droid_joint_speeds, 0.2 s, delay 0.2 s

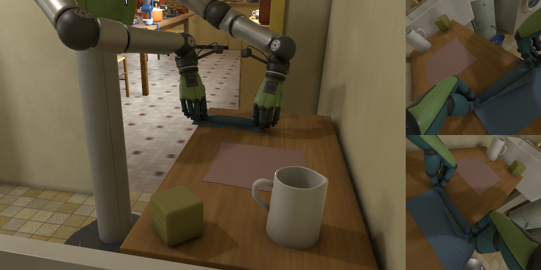R joints 63 12 -97 93 39 -88 136, 472 43 804, -6 30 -95, 71 -65 -25, 0, tips 17 43 124, 22 51 126, 1 51 127, -12 47 122, -27 49 109. L joints 61 11 -61 36 78 -72 -53, 639 106 803, -22 20 -95, -29 92 26, 0, tips 12 -46 123, 21 -49 125, 2 -52 128, -12 -47 122, -28 -49 110. Camera 1149 -761 1183, -59 71 -39, 77 64 0

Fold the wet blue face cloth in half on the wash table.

[0.00, 0.00, 0.00, 0.01, 0.00, 0.00, 0.00, 0.96, -0.018, -0.152, 0.055, 0.010, 0.118, 0.030, -0.003, 0.089, 0.021, 0.000, 0.038, 0.000, 0.004, 0.048, 0.000, -0.01, 0.01, 0.00, 0.03, 0.00, 0.00, 0.01, 0.97, -0.015, 0.169, 0.060, 0.006, -0.105, 0.030, -0.008, -0.093, 0.031, 0.000, -0.068, 0.010, -0.005, -0.049, 0.005]
